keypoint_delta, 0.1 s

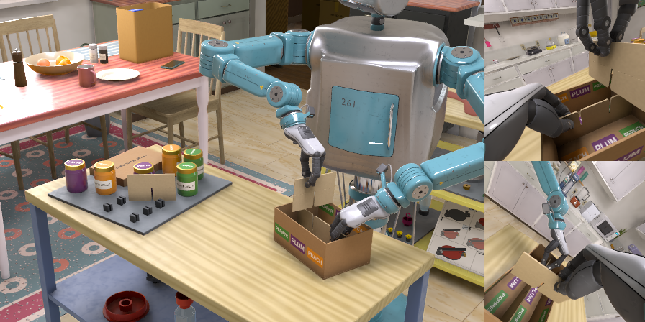R 171 666 1406, -1 99 -11, 50 -9 -86, 0, tips 15 37 124, 21 49 125, 4 52 125. L 237 777 1332, -34 87 35, 83 9 56, 0, tips 15 -40 124, 20 -53 125, 4 -54 125. Base. Camera 854, 0 40 92, 100 -1 0

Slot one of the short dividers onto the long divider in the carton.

R500503495500500505499500504t502511497i500495498m500497499 L500500500t500491497i500506498m500502499 B500500500
